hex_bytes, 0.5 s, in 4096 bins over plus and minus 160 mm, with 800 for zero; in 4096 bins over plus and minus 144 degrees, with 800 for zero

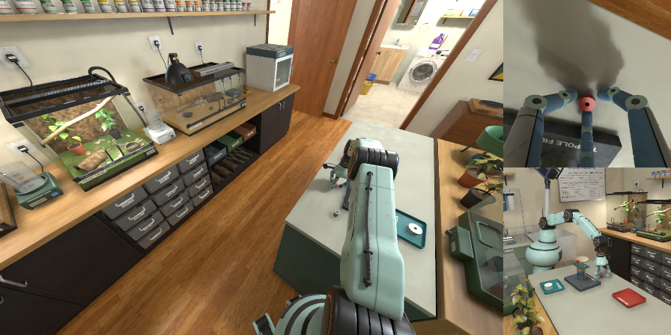R 474 723 622, -1 100 -1, 74 1 67, 36, tips 0 -25 146, 23 13 146, -22 13 146. Base. Camera 738, 0 69 73, 100 0 0

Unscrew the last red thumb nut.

7957E147B8037FD896BFA80080080080080080080280080D800800800
